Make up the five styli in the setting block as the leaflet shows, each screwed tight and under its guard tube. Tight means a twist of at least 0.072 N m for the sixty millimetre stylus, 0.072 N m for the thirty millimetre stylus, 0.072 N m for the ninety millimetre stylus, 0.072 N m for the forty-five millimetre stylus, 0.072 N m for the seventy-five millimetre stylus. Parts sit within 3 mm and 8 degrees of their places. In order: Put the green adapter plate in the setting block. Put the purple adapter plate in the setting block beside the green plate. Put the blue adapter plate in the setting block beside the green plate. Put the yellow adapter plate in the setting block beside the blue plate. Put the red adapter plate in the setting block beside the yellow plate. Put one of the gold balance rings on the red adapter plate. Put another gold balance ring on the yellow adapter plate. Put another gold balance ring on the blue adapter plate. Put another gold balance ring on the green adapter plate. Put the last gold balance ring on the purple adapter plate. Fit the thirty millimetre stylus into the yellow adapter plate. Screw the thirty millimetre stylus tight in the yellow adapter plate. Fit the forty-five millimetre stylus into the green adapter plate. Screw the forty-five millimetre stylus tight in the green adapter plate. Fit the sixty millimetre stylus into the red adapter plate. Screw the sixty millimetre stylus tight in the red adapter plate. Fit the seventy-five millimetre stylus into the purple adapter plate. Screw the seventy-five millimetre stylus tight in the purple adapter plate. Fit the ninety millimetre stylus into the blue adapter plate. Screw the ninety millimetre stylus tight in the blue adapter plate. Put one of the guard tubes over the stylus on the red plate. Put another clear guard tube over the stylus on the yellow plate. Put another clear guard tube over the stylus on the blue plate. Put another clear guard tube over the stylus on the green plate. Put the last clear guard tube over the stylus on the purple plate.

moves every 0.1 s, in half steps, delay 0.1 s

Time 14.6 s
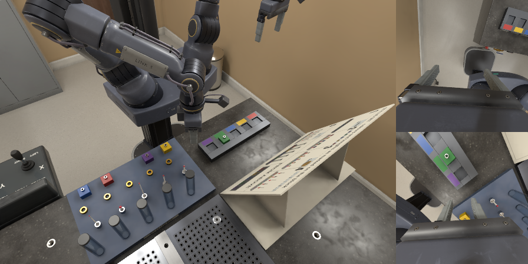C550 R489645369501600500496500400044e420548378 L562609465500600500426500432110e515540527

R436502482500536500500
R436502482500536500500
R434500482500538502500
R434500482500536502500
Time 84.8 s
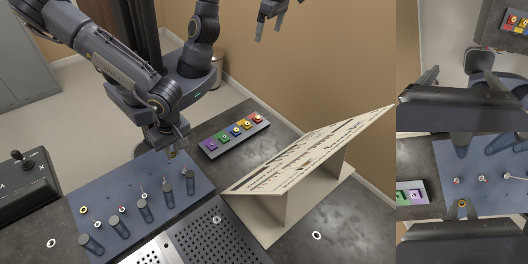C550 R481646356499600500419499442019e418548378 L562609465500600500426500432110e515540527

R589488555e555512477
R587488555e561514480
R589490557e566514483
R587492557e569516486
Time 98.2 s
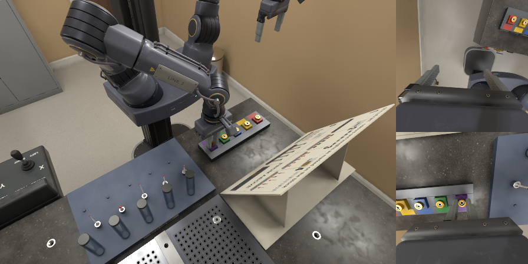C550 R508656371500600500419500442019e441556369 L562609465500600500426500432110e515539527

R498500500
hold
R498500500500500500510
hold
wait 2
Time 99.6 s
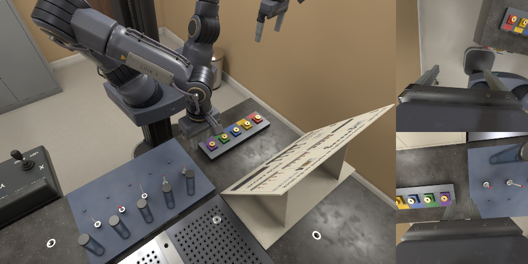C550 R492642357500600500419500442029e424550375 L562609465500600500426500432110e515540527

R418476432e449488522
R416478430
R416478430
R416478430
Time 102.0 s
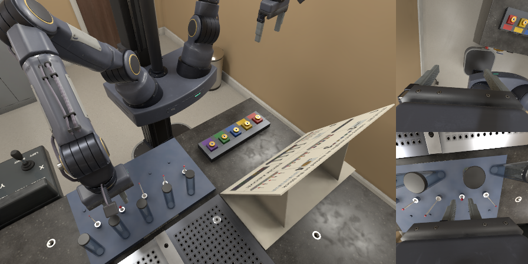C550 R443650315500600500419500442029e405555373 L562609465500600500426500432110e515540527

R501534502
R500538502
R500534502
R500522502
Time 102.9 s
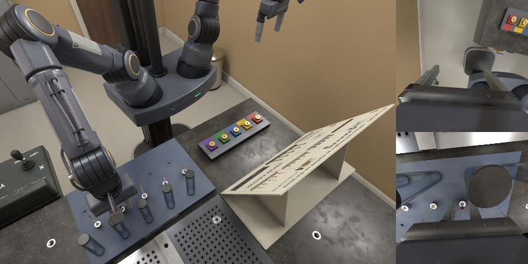C550 R443660315500600500419500442029e406558369 L562609465500600500426500432110e515540527

hold
hold
hold
hold
R500496502
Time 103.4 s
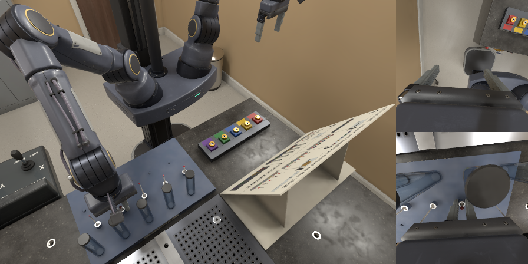C550 R443660315500600500419500442015e406559369 L562609465500600500426500432110e515540527

R500484502
R500468502498498500500
R501448504498484500500
R503430505500470500500
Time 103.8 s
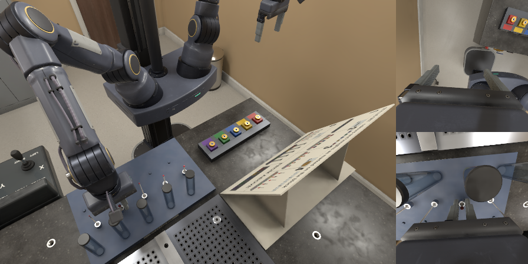C550 R443655315500600500420500440014e405556372 L562609465500600500426500432110e515540527

R506420508502464500500e491480527
R512418511500464500500e493480527
R520420519500464500500
R530426528500464500500
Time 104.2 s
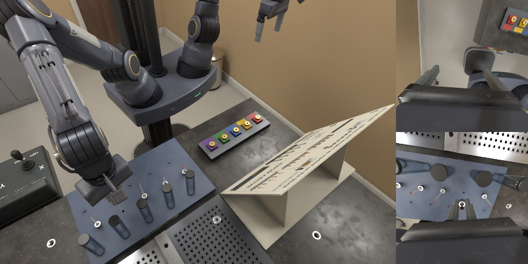C550 R445638316500600500439500421014e404551378 L562609465500600500426500432110e515540527

R542438537500464500500
R552458546500464500500
R561476552500462500500
R563494555500464500500
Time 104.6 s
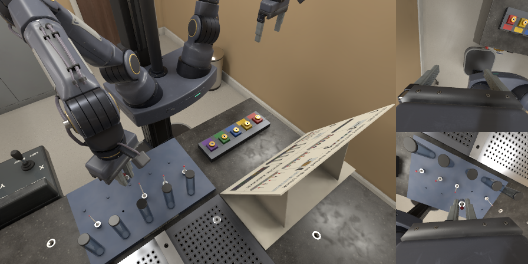C550 R455627325500600500463500407014e406547383 L562609465500600500426500432110e515540527

R565504555500464500500
R565510555500464500500
R567512556500464500500
R567510556500464500500e516512477
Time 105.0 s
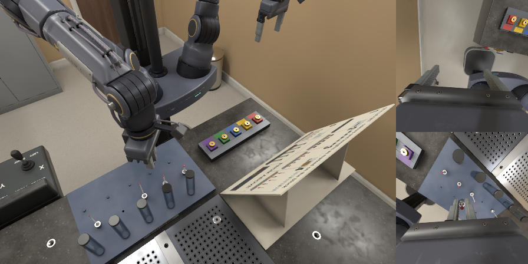C550 R469628336500600500490499401014e410547381 L562609465500600500426500432110e515540527

R566510558500464498500
R563510555502464499500
R564512557500464500500
R565512555500464500500
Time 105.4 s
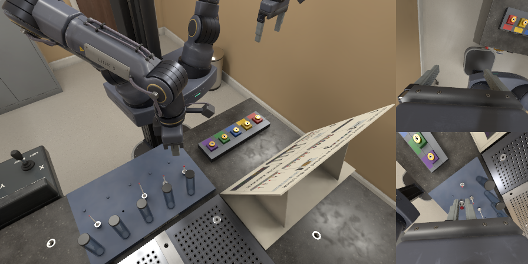C550 R484631348500600500518500402014e416550376 L562609465500600500426500432110e515540527

R565510555500464500500
R567510556500464498500
R563510555500464498500
R565510555500464500500
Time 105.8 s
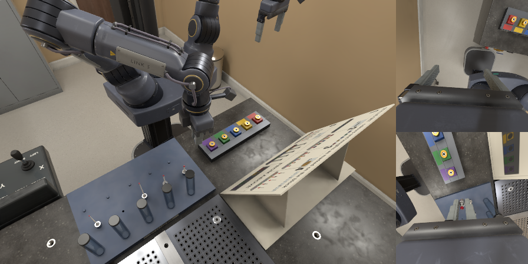C550 R499634360500600500544500410014e426554370 L562609465500600500426500432110e515540527

R565510555500464500500e560526476
R565510555500464498500e561528478
R563510555500464498500e564526485
R565510555500464500500
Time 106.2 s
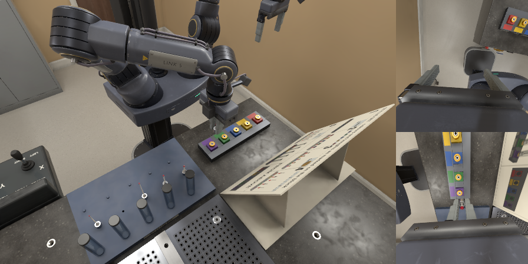C550 R513636372500600500567500425014e440559366 L562609465500600500426500432110e515540527

R565510555500464500500
R565512555500464498500
R563514555500464498500
R563516555500462498500
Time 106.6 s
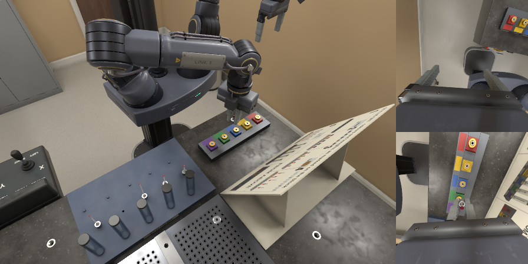C550 R528639384500600500585500447014e456565366 L562609465500600500426500432110e515540527

R556520549498462500500e566534508
R546522540498464500500
R529522526500464498500
R514520512500468498500
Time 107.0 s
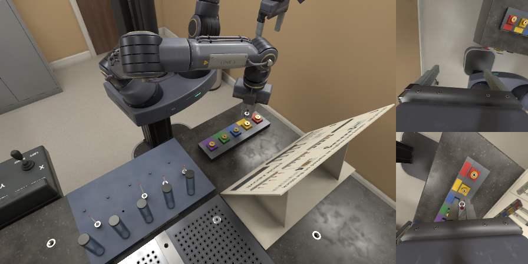C550 R540644393499600500596501472014e468572368 L562609465500600500426500432110e515539527

R503514505500480498500
R500508502
hold
R496500499500500500500
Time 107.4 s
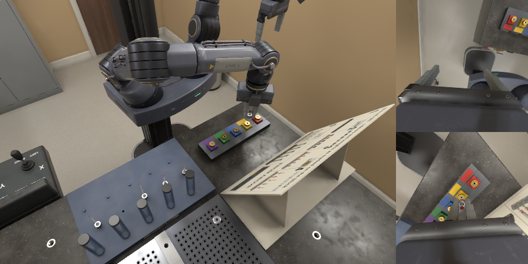C550 R541647394500600500599500485014e469573367 L562609465500600500426500432110e515539527

hold
hold
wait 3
R496498499
hold
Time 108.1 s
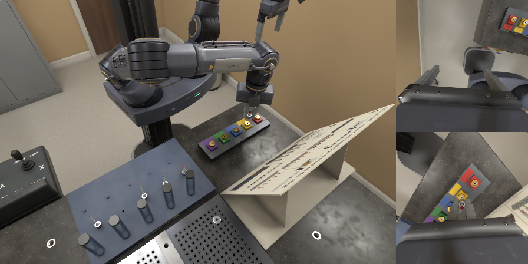C550 R541647394500600500599500485014e469573367 L562609465500600500426500432110e515539527

hold
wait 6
R498516500
R498530500
R498528500
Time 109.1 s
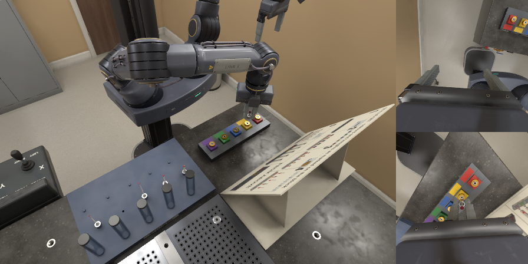C550 R541649394500600500599500485014e469574367 L562609465500600500426500432110e515539527

R498518501
R496508501
hold
hold
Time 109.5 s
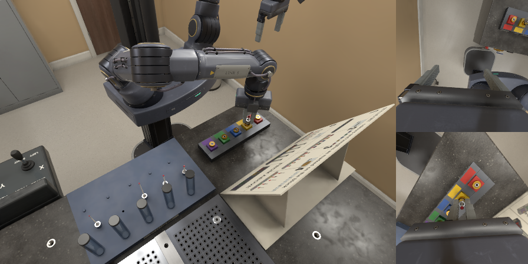C550 R541653394500600500599500485014e469575366 L562609465500600500426500432110e515539527

R498500500500546500500
R498500500500590500500e503486513
R498500500500608500500
R498500501500608500500
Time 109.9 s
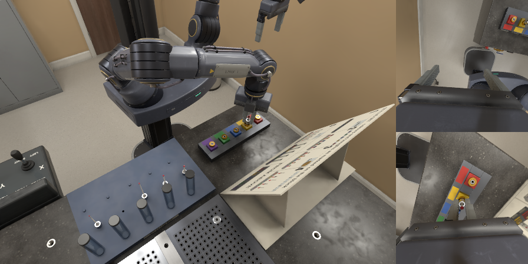C550 R541653394500600500583500445014e470572369 L562609465500600500426500432110e515540527

R498500501500608500500
R498500501500608500500e502482517
R498500501500608500500
R498500501500608500500
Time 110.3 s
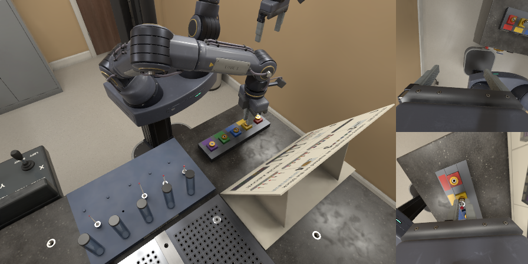C550 R541653394500600500515500401014e470567373 L562609465500600500426500432110e515540527

R498500501500606500500
R498500501500608500500
R498500501500606500500e503484519
R498500501500610498500
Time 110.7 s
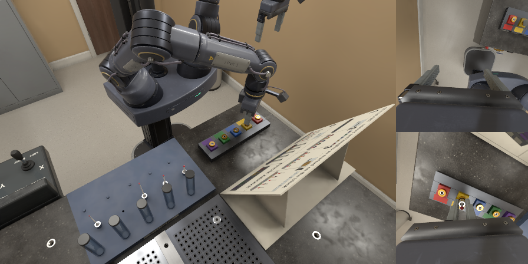C550 R541653394500600500439500421014e471562379 L562609465500600500426500432110e515540527

R498500501500608498500
R498500501500606500500
R498500501500608500500
R498500501500606500500e504488524
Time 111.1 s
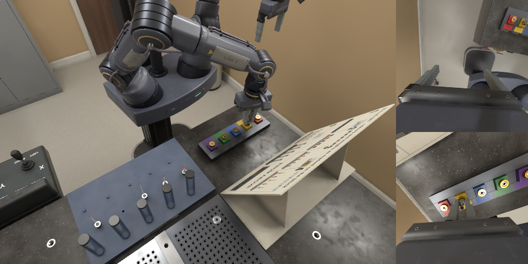C550 R541653394500600500400500490014e472558385 L562609465500600500426500432110e515539527

R498500501500610500500
R498500501500610500500
R498500501500608500500
R498500500500600500510
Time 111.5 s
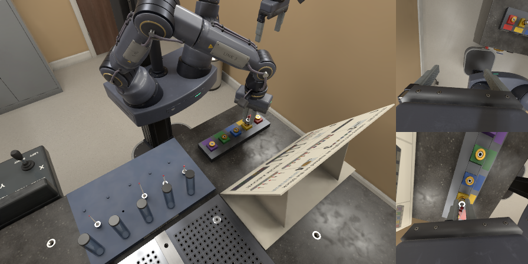C550 R541653394500600500425500566014e473555392 L562609465500600500426500432110e515540527

R498500500500564500508
hold
R498500500500504500500
R498500500500492500500
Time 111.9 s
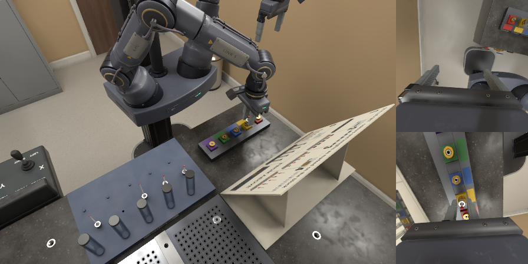C550 R541653394500600500455500590022e474554394 L562609465500600500426500432110e515540527

R498498501500452500500e495506480
R496498501500412498500
R498498500500394498500
R498498500498390500500
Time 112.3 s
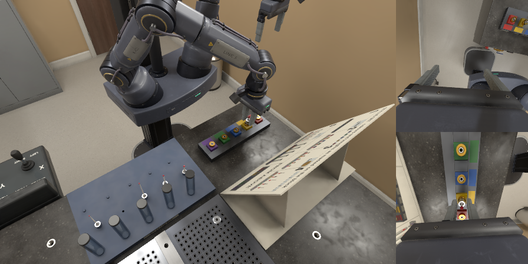C550 R541653394500600500421500561022e472556389 L562609465500600500426500432110e515540527

R498498500500392500500e496518466
R498498501500390500500
R498500500500390500500
R496500501500392500500e498522468
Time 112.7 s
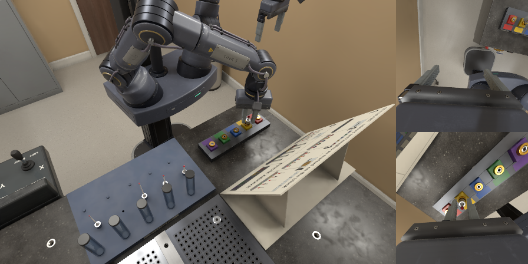C550 R541653394500600500401500483022e471559383 L562609465500600500426500432110e515539527

R498498500500390500500
R498498500500388500500
R498500501500388500500
R498500501500390500500e498526473
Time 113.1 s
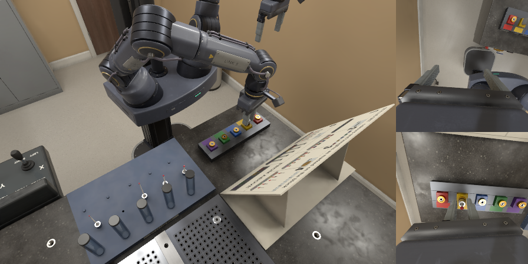C550 R541653394500600500446500416022e471564377 L562609465500600500426500432110e515539527

R498498500500392500500
R498498500500390500500
R498498501500390500500
R498498500500390500500e500528475
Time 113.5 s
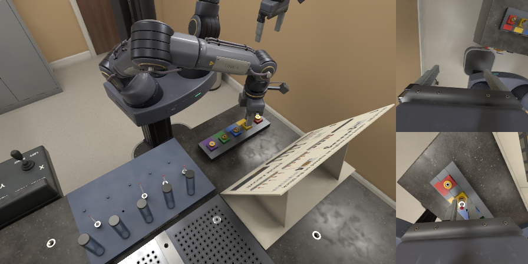C550 R541653394500600500526500403022e470569372 L562609465500600500426500432110e515540527

R498500500500392500500
R498500501500388500500
R498498501500388500500e500526482
R498498500500390500500
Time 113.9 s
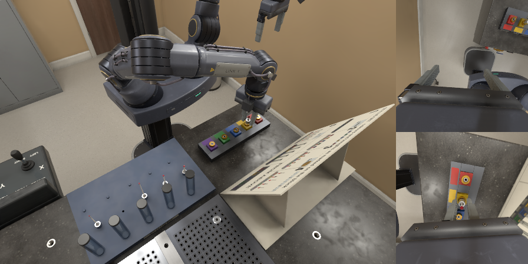C550 R541653394500600500589500454022e470574367 L562609465500600500426500432110e515539527

R498500500500390500500
R498500501500392498500e500526484
R498498501500390498500
R498498500500392500500
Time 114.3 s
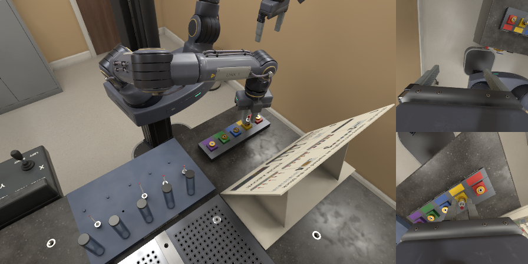C550 R541653394500600500594500534022e470580364 L562609465500600500426500432110e515539527

R498498500498390500500e503526488
R498500501500388500500
R498500501500388500500
R498498500500398500500e502522490
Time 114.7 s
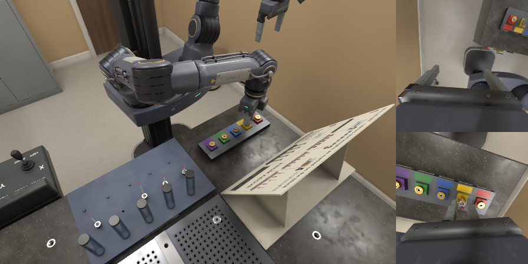C550 R541653394500600500538500592022e470585362 L562609465500600500426500432110e515540527

R498498501500436500500
R498498500500478500500
hold
R498500501500500500477
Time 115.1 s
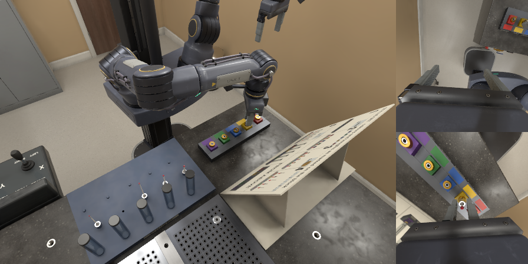C550 R541653394500600500500500600022e471587361 L562609465500600500426500432110e515540527

hold
hold
hold
hold
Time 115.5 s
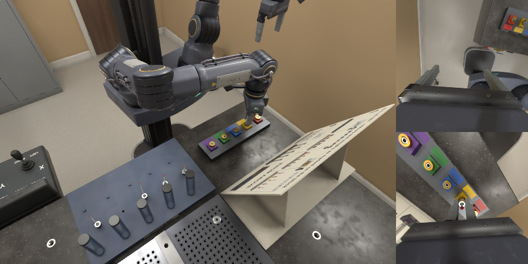C550 R541653394500600500500500600014e471587361 L562609465500600500426500432110e515540527

hold
R498498500500546498500
R498498500500592498500e497484505
R498498501500608500500
R498498501500608500500
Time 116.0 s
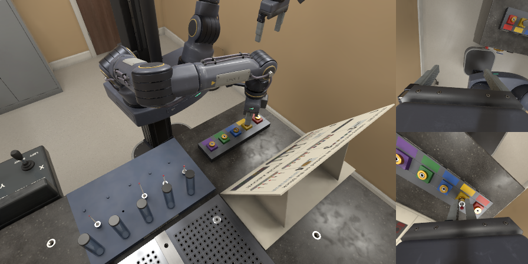C550 R541653394500600500542500591014e470583362 L562609465500600500426500432110e515540527

R498498501500612500500e499478512
R498498501500610500500
R498498501500608500500
R498498500500610500500e501478513
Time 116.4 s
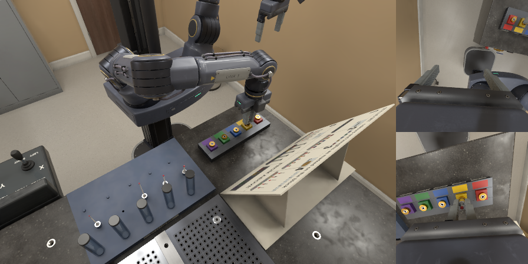C550 R541653394500600500596500529014e470578365 L562609465500600500426500432110e515540527

R498500500500610500500
R498500500500610500500
R498500501500610500500e500478516
R498500501500610500500
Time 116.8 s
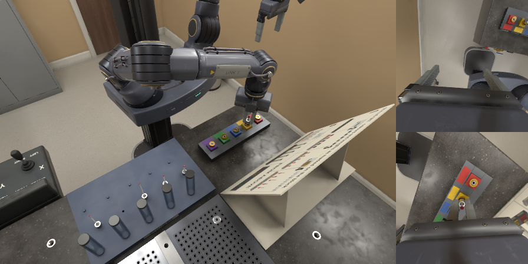C550 R541653394500600500586500449014e470573368 L562609465500600500426500432110e515539527

R498500501500610500500
R498500501500608500500e501480519
R498500501500610500500
R498500501500610500500
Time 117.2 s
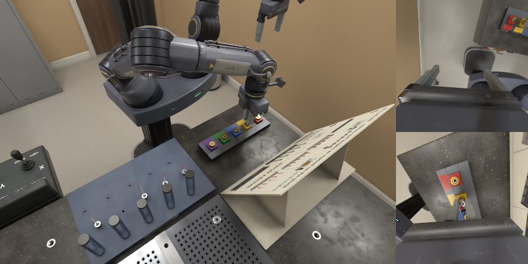C550 R541653394500600500520500402014e470568373 L562609465500600500426500432110e515540527

R498500501500610500500e503480521
R498500501500608500500
R498500500500608500500
R498500500500610500500
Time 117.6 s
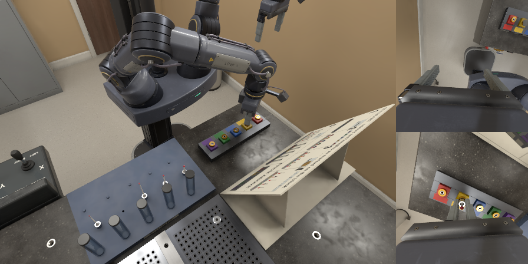C550 R541653394500600500441500419014e471563378 L562609465500600500426500432110e515540527

R498500501500610500500e504484524
R498500501500610500500
R498500501500610500500
R498500501500610500500
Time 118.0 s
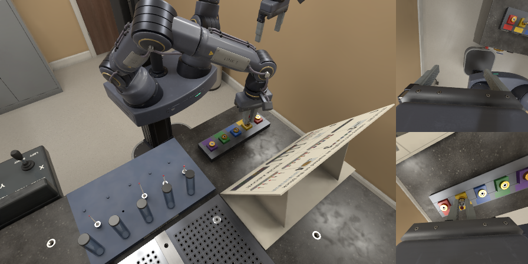C550 R541653394500600500401500489014e472559385 L562609465500600500426500432110e515540527

R498500501500610500500e506486526
R498500501500608500500
R498500500500608500500
R498500501500600500510
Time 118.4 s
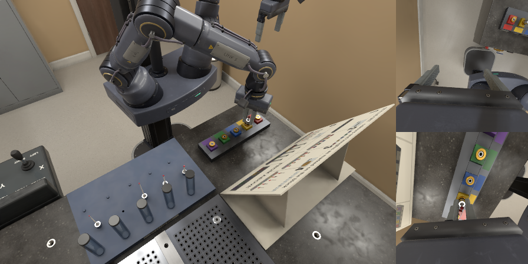C550 R541653394500600500425500566014e473555391 L562609465500600500426500432110e515540527

R498500501500564500508
hold
hold
R496498499500492500500
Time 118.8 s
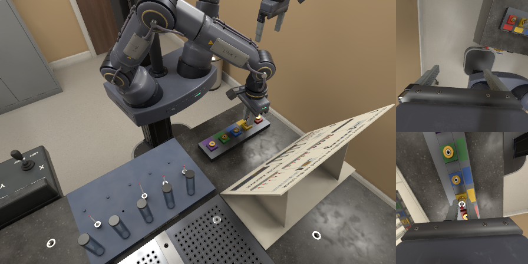C550 R541653394500600500456500590024e474554394 L562609465500600500426500432110e515540527

R496498499500454500500e495506480
R498498500500414500500
R498500500500396500500
R498498500500394498500
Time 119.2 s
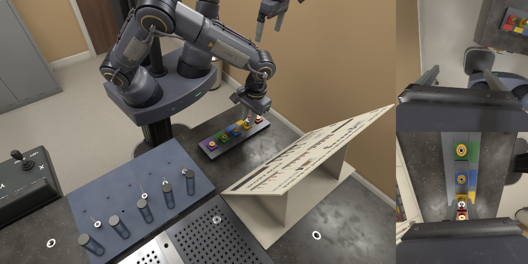C550 R541653394499600500422500563022e473556389 L562609465500600500426500432110e515539527

R498498500500392498500e492518465
R498498500500394500500
R498500500500392500500
R498500501500392500500
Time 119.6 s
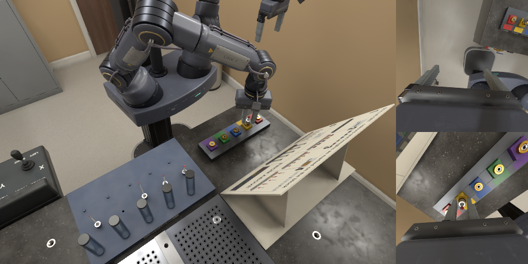C550 R541653394500600500401500486022e471560382 L562609465500600500426500432110e515540527

R498498501500392500500e497522470
R498498501500394500500
R498500500500394500500
R496500499500392500500e498524473
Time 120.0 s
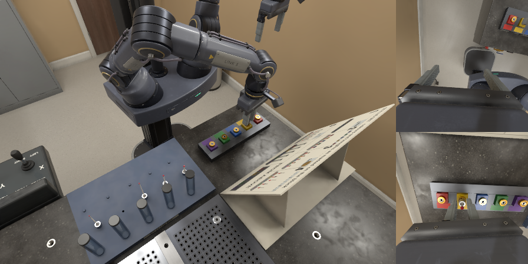C550 R541653394500600500442500418022e471564377 L562609465500600500426500432110e515540527

R498498500500394500500
R498498500500392500500
R498498501500390500500e499526477
R498498501500394500500
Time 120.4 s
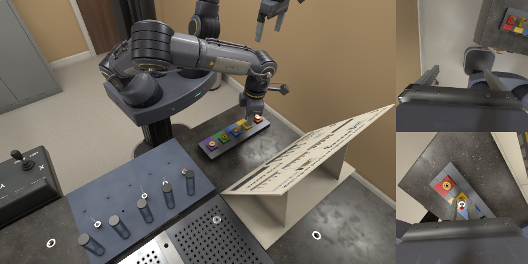C550 R541653394500600500520500402022e470569371 L562609465500600500426500432110e515540527

R498500501500394500500
R498500500500390498500
R498500500500392500500e499528479
R498498501500392500500
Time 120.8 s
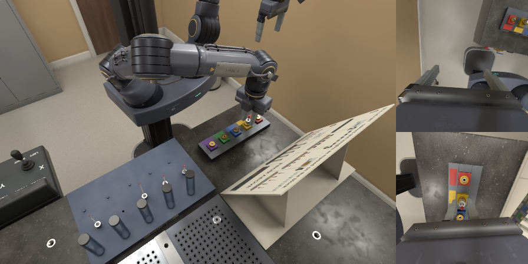C550 R541653394500600500585500447022e470574367 L562609465500600500426500432110e515540527

R498498501500392500500
R498498500498394500500e500524484
R498498500500394500500
R498500501500392500500
